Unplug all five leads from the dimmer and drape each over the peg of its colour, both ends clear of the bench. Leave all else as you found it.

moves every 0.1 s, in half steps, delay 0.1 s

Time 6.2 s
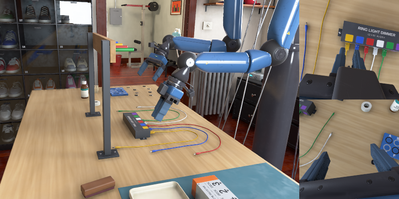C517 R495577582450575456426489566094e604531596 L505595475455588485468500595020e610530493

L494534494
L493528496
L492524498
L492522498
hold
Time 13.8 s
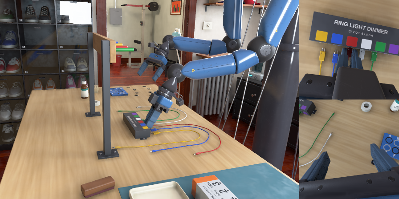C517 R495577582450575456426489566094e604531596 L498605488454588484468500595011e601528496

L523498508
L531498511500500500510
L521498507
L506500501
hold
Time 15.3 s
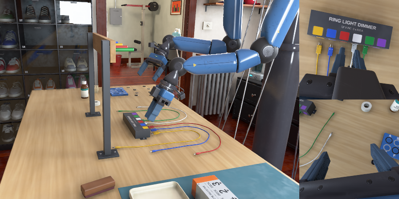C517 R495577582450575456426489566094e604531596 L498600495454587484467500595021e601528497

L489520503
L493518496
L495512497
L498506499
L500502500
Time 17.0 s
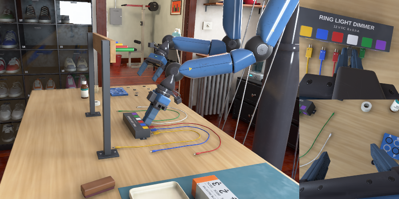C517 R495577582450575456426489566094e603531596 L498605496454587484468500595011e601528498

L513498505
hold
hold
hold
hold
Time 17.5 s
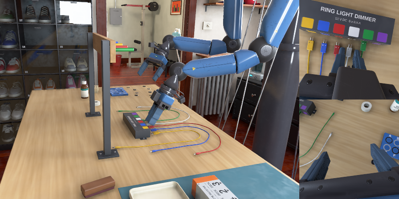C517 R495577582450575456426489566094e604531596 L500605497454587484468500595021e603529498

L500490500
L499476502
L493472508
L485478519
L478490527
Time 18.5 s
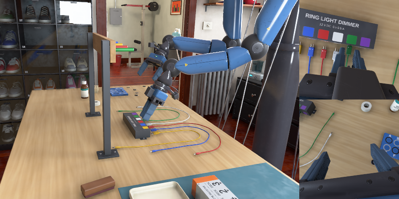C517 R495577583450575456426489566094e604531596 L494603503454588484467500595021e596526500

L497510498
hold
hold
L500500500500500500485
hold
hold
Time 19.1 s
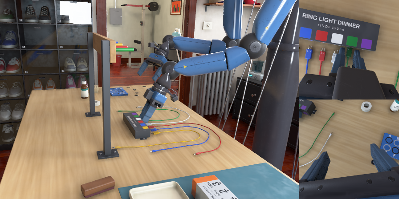C517 R495577582450575456426489566094e604531596 L493605503454587484468500595021e594526500

hold
hold
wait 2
L506498501
L511498504
L523500508
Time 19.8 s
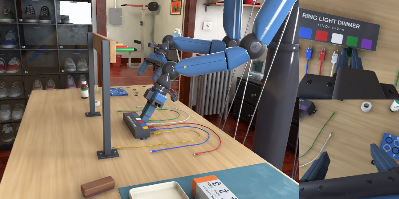C517 R495577582450575456426489566094e604531596 L493605503454587484468500595011e595526500

L531498511500500500510
L526498508
hold
hold
hold
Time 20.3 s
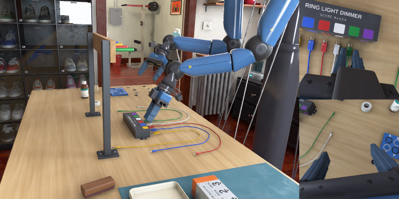C517 R495576583450574456426489566094e604531596 L498605504454587484467500595021e600528500

hold
L500500500
hold
hold
hold
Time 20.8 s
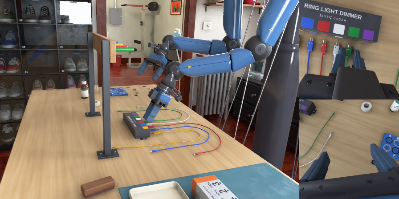C517 R495577582450575456426489566094e604531596 L498605504454587484467500595021e599527500

hold
L503480502
L510460506500502500500
L521454519500510500500
L530462531500520500500
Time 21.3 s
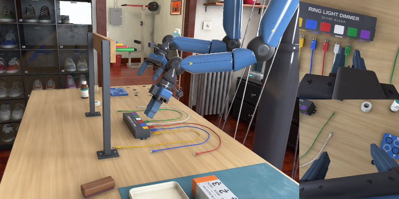C517 R495577582450575456426489566094e604531596 L500598506453587486471500596021e604529499

L533478539500530500500
L531494546499536502500
L531500550499536502500
L534502549502536501500
L534502549502538501500
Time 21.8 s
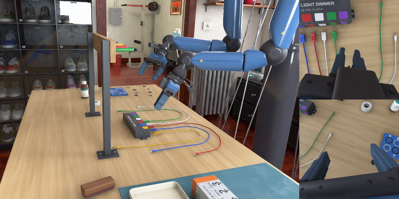C517 R495577582450575456426489566094e604531596 L509595519451587501503500600021e615531498

L534502549500538500500
L536502550500538500500
L536502550502538501500
L536502550502538501500
L536502550502536501500
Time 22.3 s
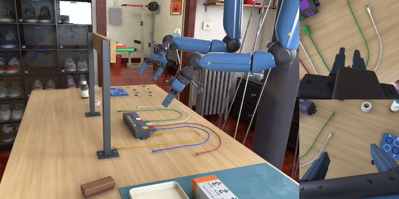C517 R495577582450575456426489566094e604531596 L519596532454586519538500592021e622532497

L535502548500536500500
L532500544500534500500
L527500534502526501500
L518502522502516501500
L507500511500508500500
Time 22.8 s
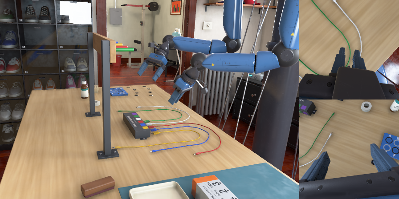C517 R495577582450575456426489566094e604531596 L527596542460586531561500580021e624532496

L502500504
hold
hold
L500510500
L500522500
L502528501
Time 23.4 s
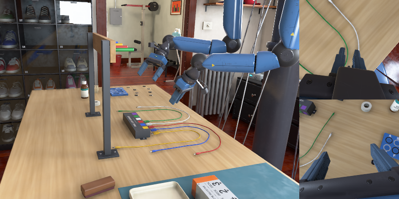C517 R495577582450575456426489566094e604531596 L528598543460586532562500578021e624532496

L503530499
L503526499
L501520498
L500514500
L502508501
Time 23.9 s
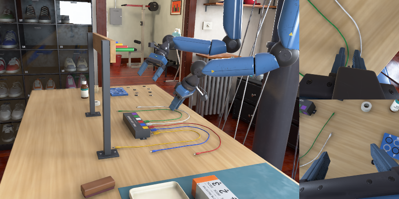C517 R495577582450575456426489566094e604531596 L528605543460586532562500578021e623532497

L502504501
L500504500500500500503
L500504500500500500479
hold
hold
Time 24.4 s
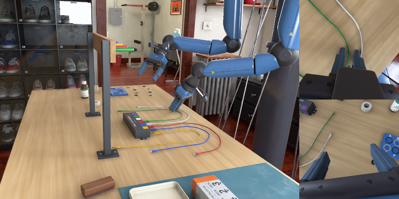C517 R495577582450575456426489566094e604531596 L528605543460586532562500578023e623532496

hold
hold
hold
L498502499
L497488498
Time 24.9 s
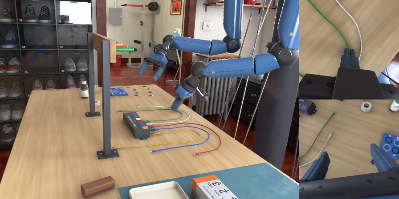C517 R495576583450575456426489566094e604531596 L528605543460586532562500578001e623532496

L496472495497502501500
L493452492495504501500
L487436486494506503500
L479422476494506503500
L471414467494504503500
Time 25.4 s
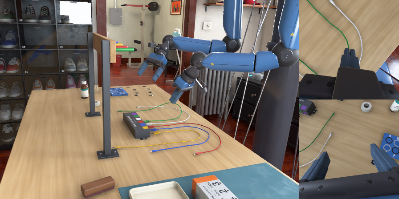C517 R495576582450575456426489566094e604531596 L525591540460587530565505576001e624532496

L463412460491506504500
L460412457491506504500
L459412458492506502500
L460412457492506502500
L460410457493506505500
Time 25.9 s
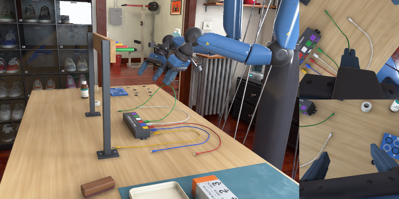C517 R495577582450575456426489566094e604531596 L515566528458587525569513571001e616531497

L460410457491506504500
L461412452491506504500
L462416446491506504500
L466422439491508504500
L468426431491508504500
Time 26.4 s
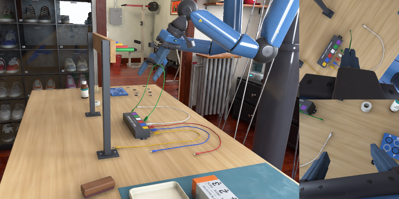C517 R495577582450575456426489566094e604531596 L505545516456587521573520566001e604529497

L471434421491506504500
L475440414491506504500
L481450408491506504500
L486458404491506504500
L489468399491506504500
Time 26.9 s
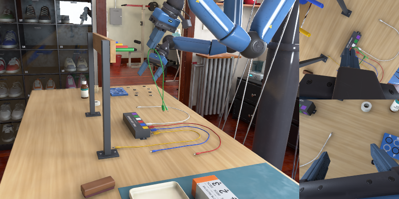C517 R495577582450575456426489566094e604531596 L498527490454587516576529558001e589523489

L492476397491506504500
L494480398491506504500
L496482403491506504500
L497486417492506502500
L498490435494504503500
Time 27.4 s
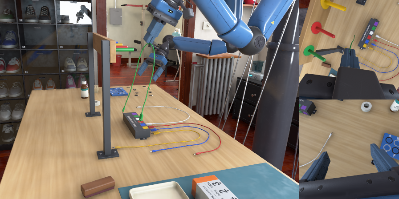C517 R495577582450575456426489566094e604531596 L496522463452587513578536550001e583519478

L497492452496502502500
L500494468497500501500
L500496484497500501500
hold
hold
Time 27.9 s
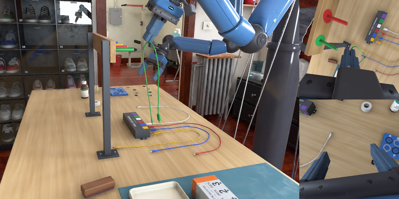C517 R495577582450575456426489566094e604531596 L495521455451586511579538549001e582518475

hold
hold
hold
hold
hold
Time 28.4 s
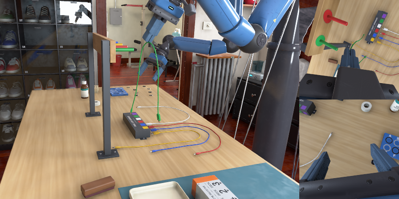C517 R495577582450575456426489566094e604531596 L495521455451586511578538549001e582518475

hold
hold
L487500495
L471500490
L458502485
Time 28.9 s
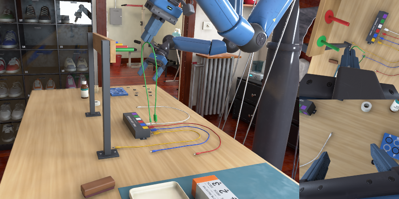C517 R495577582450575456426489566094e604531596 L493521454451586511578539549001e582517475

L446504481
L445506480
L448506482
L460504486
L474504490500500500515
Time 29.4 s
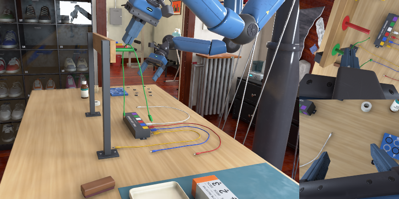C517 R495577582450575456426489566094e604531596 L478522449451587511579538549001e572509471

L487502495
hold
hold
hold
hold
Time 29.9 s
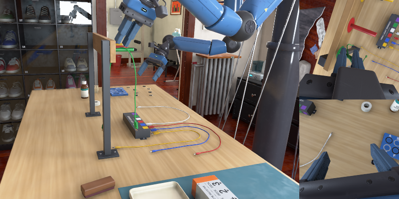C517 R495577582450575456426489566094e604531596 L476523449451587511579538549016e570508470

hold
hold
hold
hold
hold
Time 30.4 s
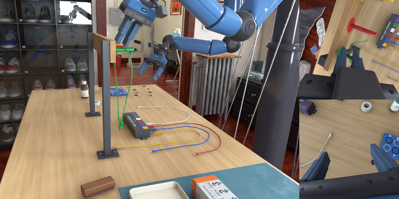C517 R495577582450575456426489566094e604531596 L476523449451587511579538549016e571508471

hold
hold
L504480500
L513464505503498499500
L544470516506496497500
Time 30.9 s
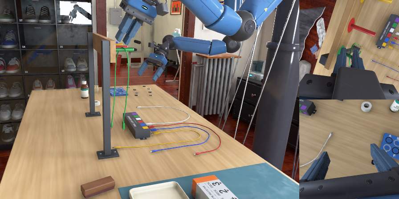C517 R495577582450575456426489566094e604531596 L478519449451587512579537549016e570508470

L574488528507496495500
L588506539507498495500
L589518546507498495500
L578536556508496493500
L564550565510498494500
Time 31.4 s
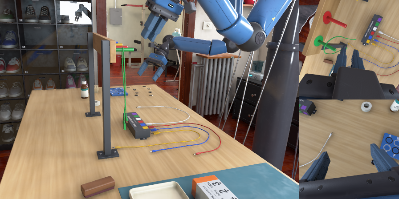C517 R495576582450575456426489566094e604531596 L500521460455588516578530555016e584519476

L551562568509498496500
L541568570507498495503
L538568570507498495500
L538568570507496495500
L536568569507496495500
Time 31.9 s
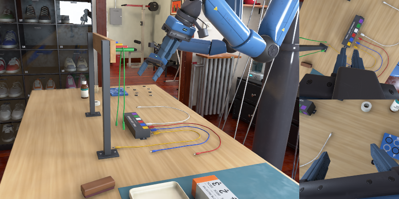C517 R495577582450575456426489566094e604531596 L512539479458588521577523559017e602528487

L536570569507498495500
L536568569507498495500
L535568568507496495500
L535568568509496496500
L536568569509498496500
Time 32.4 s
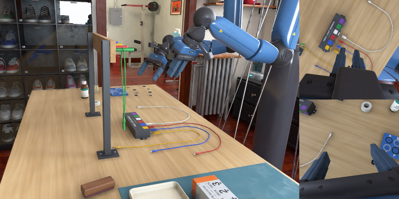C517 R495577582450575456426489566094e604531596 L522559498461589526576515563019e620532494

L536568569506498497500
L536568569506498497503
L536566569509496496500
L535566568509496496500
L535568568507498495500
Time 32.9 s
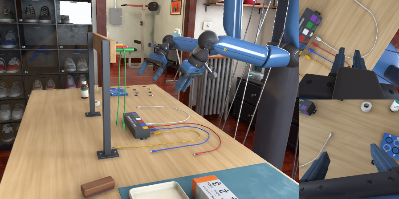C517 R495577582450575456426489566094e604531596 L531576516464588530575508566022e631532495

L535568568507498495500
L534564566506498497500
L532556560506498497500
L524544546506498497500
L514528531505498499500
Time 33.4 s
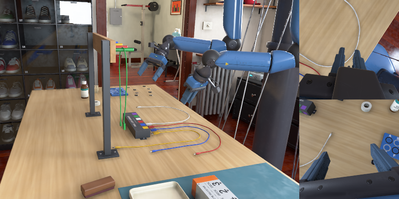C517 R495577582450575456426489566094e604531596 L541594534467588535574501568022e637531492

L507514516
hold
hold
hold
hold
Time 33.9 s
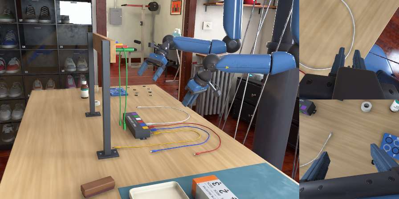C517 R495577582450575456426489566094e604531596 L542596536467587536573500568022e637531492

hold
hold
hold
hold
L500510500
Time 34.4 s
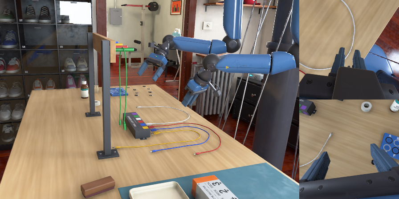C517 R495577582450575456426489566094e604531596 L542596536467587536573500568022e637531492

L498522499
L498530499
L499530497
L499524497
L500518500
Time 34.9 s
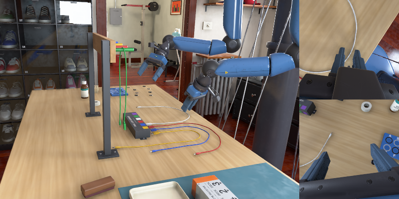C517 R495577582450575456426489566094e604531596 L541604535467587536573500568022e635532492

L500514500
L500508500
hold
hold
L502504501500500500478
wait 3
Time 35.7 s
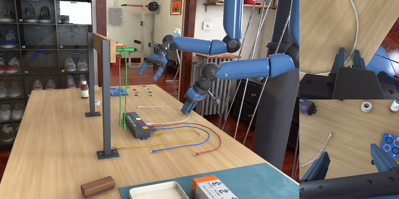C517 R495577582450575456426489566094e604531596 L541605535466587536573500568022e635532493

hold
hold
hold
hold
L495494497
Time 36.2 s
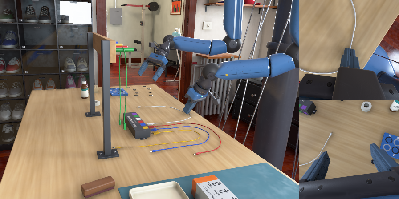C517 R495576583450574456426489566094e604531596 L542605536467587536573500568000e635532493

L495480497496502502500
L492460498495502504500
L488444498494502503500
L476428498494504503500
L463416497493504505500
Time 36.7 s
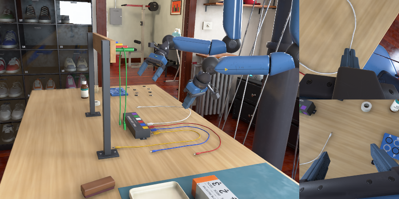C517 R495577582450575456426489566094e603531596 L539595535465588533574504567001e635532492

L452412495493504505500
L446412494493504505500
L444410493492504507500
L444408493492504507500
L446410494492504507500
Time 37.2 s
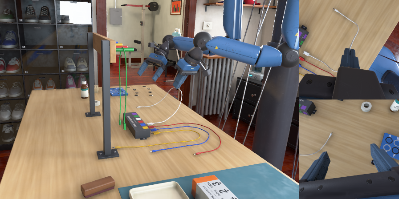C517 R495577582450575456426489566094e604531596 L526571534461588528576513563001e623532496

L445410496492504507500
L443412495493504505500
L438412492491504504500
L434416490490504506500
L430420490492504507500
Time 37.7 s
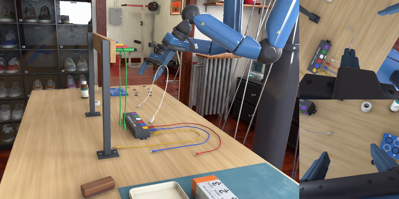C517 R495577582450575456426489566094e604531596 L509546532458588523578523559001e602528501

L425426489492504507500
L421430489492504507500
L417440487490504506500
L414446485489504507500
L420458487492504507500
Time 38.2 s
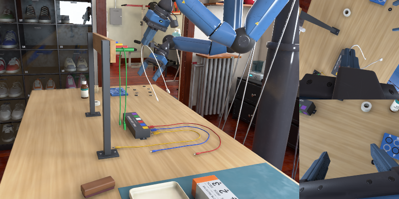C517 R495577582450575456426489566094e604531596 L487527529453587517579532553001e579517505

L431468488494504506500
L447478488495504504500
L463486493495502504500
L479492497
hold
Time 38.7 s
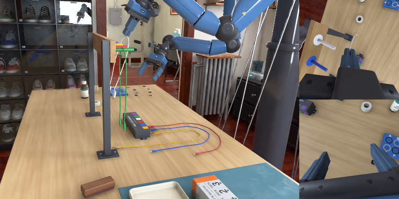C517 R495577582450575456426489566094e604531596 L472520526450586514579538549001e569511506

hold
L500500500
hold
hold
hold
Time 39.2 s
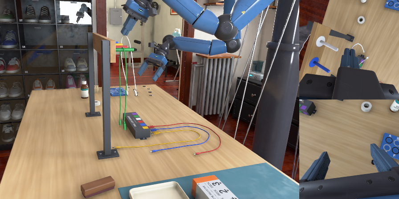C517 R495577582450575456426489566094e604531596 L471520526450586513579538549001e569510506

hold
hold
hold
L487500495
L472500489
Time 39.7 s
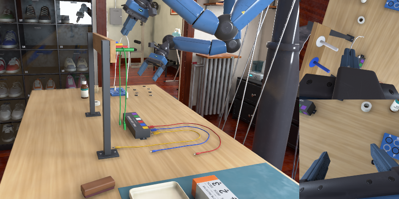C517 R495577582450575456426489566094e604531596 L471520526450585514579538549001e568509506

L456502484
L446506481
L445506480
L449506480
L461506484
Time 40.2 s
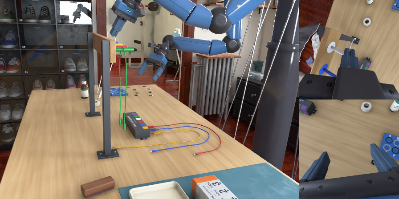C517 R495577582450575456426489566094e604531596 L457522522450586514579538548001e559501504

L472504489500500500515
hold
L497498498
hold
hold
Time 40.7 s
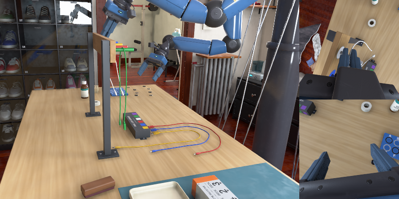C517 R495577582450575456426489566094e604531596 L452523520450586514579538548016e557498503

hold
hold
hold
hold
hold
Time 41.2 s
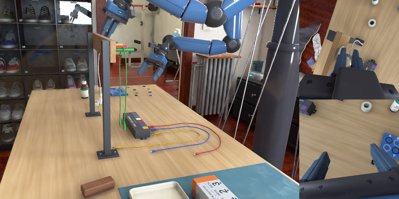C517 R495577582450575456426489566094e604531596 L452523520450586514579538548016e557498503

hold
hold
hold
L503482502502496501500
L513464505504492500500
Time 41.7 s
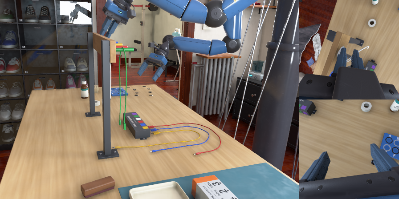C517 R495577582450575456426489566094e604531596 L452523520450586514579538548016e557498503

L542470515505488499500
L574488524508484498500
L590506524508480498500
L593520514508478498500
L589538493511478497500
